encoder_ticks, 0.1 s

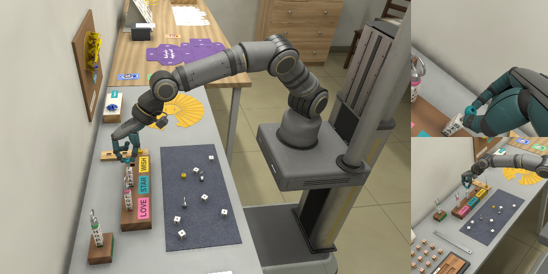R joints -29 39 -20 69 19 37 9, 635 190 127, -2 20 -98, 100 1 -1, 4, tips 13 27 105, 13 52 106, 5 37 59. Torso joints 458. Camera 546 812 665, -15 -78 -60, -99 15 5
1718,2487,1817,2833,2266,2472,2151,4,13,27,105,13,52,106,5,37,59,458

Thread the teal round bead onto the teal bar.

1724,2495,1827,2847,2274,2451,2142,0,13,31,104,13,49,105,5,36,60,458
